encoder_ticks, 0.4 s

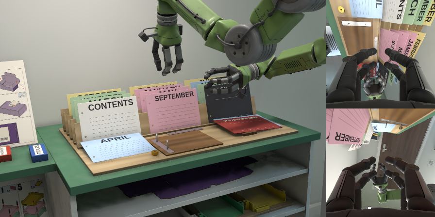R joints -8 -16 57 32 -124 96 -56, 446 106 1000, 0 99 -14, -98 -3 -19, 20, tips 18 -18 147, 18 18 147, -18 18 147, -18 -18 147. L joints 19 -32 65 91 139 140 -65, 448 266 1067, 31 -12 -94, 95 5 30, 17, tips 18 17 147, 18 -17 146, -18 -17 147, -18 17 146. Torso joints 841. Base. Camera -642 802 1257, 87 -42 -25, -44 -90 -3
1952,1862,2698,2410,636,3135,1407,20,18,-18,147,18,18,147,-18,18,147,-18,-18,147,2262,1687,2784,3087,3631,3642,1304,17,18,17,147,18,-17,146,-18,-17,147,-18,17,146,841,0,0,2048

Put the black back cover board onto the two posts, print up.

1952,1862,2697,2410,636,3136,1406,20,18,-18,147,18,18,147,-18,18,147,-18,-18,147,2061,1819,2782,2899,3496,3705,1410,18,18,17,147,18,-17,147,-18,-17,147,-18,17,147,841,0,0,2048
